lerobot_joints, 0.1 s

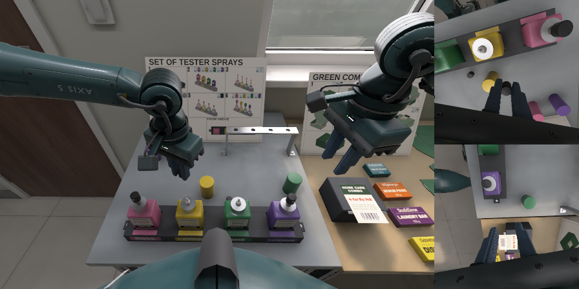R joints 90 60 -73 126 -80 104 -34, 353 -231 224, 0 0 -100, 98 18 0, 30. L joints 108 31 -109 115 -81 75 -127, 384 85 147, 1 -1 -100, 48 88 0, 17. Torso joints 376. Base. Head 0 45. Camera 111 0 507, 71 0 -70, 0 -100 0
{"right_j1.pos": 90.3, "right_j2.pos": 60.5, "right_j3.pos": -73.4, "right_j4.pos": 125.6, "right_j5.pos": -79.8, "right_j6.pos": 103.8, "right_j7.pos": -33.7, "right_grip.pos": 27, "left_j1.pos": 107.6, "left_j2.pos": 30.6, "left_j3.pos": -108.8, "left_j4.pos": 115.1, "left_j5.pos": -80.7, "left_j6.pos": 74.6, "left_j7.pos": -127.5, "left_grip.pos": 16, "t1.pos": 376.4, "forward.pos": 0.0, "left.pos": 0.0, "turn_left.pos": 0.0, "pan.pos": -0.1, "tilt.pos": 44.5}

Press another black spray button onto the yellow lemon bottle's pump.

{"right_j1.pos": 90.3, "right_j2.pos": 60.4, "right_j3.pos": -73.5, "right_j4.pos": 125.6, "right_j5.pos": -79.8, "right_j6.pos": 103.9, "right_j7.pos": -33.6, "right_grip.pos": 27, "left_j1.pos": 110.7, "left_j2.pos": 29.9, "left_j3.pos": -105.1, "left_j4.pos": 120.8, "left_j5.pos": -76.6, "left_j6.pos": 77.2, "left_j7.pos": -141.5, "left_grip.pos": 9, "t1.pos": 376.5, "forward.pos": -0.2, "left.pos": 0.0, "turn_left.pos": 0.0, "pan.pos": 0.0, "tilt.pos": 44.5}
